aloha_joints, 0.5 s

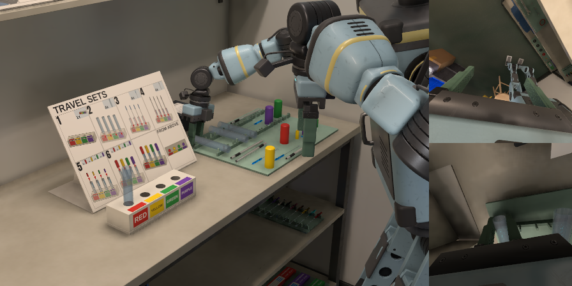R joints 80 46 -94 48 103 -60 30, 557 -463 26, 11 16 -98, -54 -82 -19, 25. L joints 117 76 -76 134 -66 108 -117, 280 324 381, 0 0 -100, 0 -100 0, 110. Torso joints 502. Base. Camera 385 1348 807, 5 -92 -40, -100 -6 1
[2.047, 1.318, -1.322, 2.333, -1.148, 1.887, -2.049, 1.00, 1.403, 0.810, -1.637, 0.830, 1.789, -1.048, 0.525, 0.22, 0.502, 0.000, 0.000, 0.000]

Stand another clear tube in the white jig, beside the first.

[2.047, 1.319, -1.322, 2.334, -1.147, 1.887, -2.049, 1.00, 1.440, 0.871, -1.640, 0.950, 1.755, -1.063, 0.596, 0.18, 0.502, 0.000, 0.000, 0.000]
